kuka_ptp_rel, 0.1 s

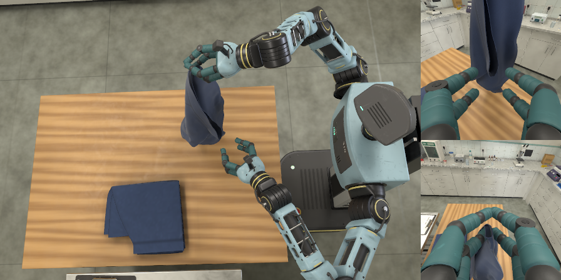R joints 142 15 -87 58 76 -86 130, 577 -108 1490, 90 -8 -43, -5 -100 8, 0, tips 19 -3 130, 19 6 133, -19 6 133, -19 -7 133. L joints 120 62 -98 125 97 -30 106, 479 39 1206, 52 -77 -38, -83 -56 0, 38, tips 19 28 131, 19 -26 131, -19 -26 130, -19 27 130. Torso joints 682. Base. Camera 499 382 2420, 4 -30 -95, -100 2 -5

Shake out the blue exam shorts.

L: PTP_REL {A1 -0.22, A2 -1.73, A3 -0.40, A4 -0.83, A5 -1.80, A6 0.63, A7 1.84}
L: GRIP(40.4)
L: SET_thumb({thumb_x 0.0, thumb_y 4.0, thumb_z 1.6})
L: SET_index({index_x 0.0, index_y -7.0, index_z 2.3})
L: SET_middle({middle_x 0.0, middle_y -7.3, middle_z 1.8})
L: SET_ring({ring_x 0.0, ring_y 6.5, ring_z 1.9})
